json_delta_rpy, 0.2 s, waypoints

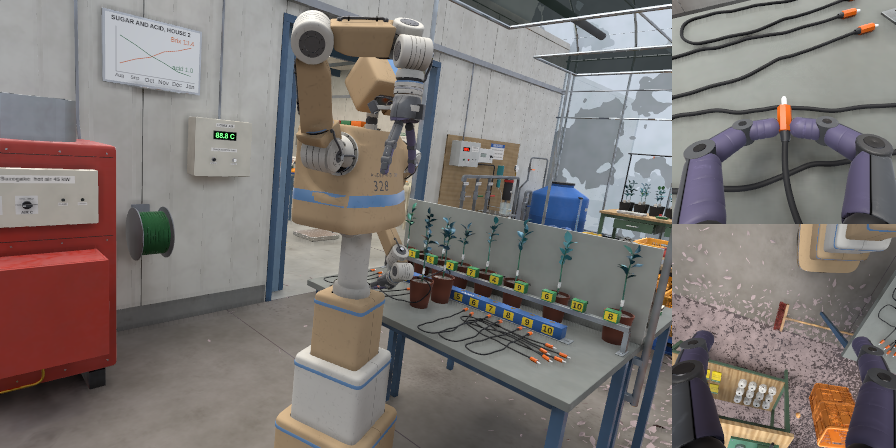R 274 -365 582, 0 0 -100, 0 100 0, 126, tips 0 -74 146, 0 74 147. L -81 397 28, -63 52 -57, 63 78 1, 7, tips 0 13 129, 0 -11 130. Base. Camera 648 -1255 625, -49 85 -18, 85 52 9

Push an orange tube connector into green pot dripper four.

{"right": {"position": {"x": 0.4, "y": -0.1, "z": -0.1}}, "left": {"position": {"x": -2.2, "y": 2.1, "z": 3.5}, "rotation": {"roll": -0.4, "pitch": -0.5, "yaw": -1.5}, "grip": 0.00, "thumb": {"thumb_x": 0.0, "thumb_y": -8.7, "thumb_z": -5.2}, "index": {"index_x": 0.0, "index_y": 15.8, "index_z": -9.8}}, "base": {"forward": 0.1, "left": 0.0, "turn_left": 0.0}}
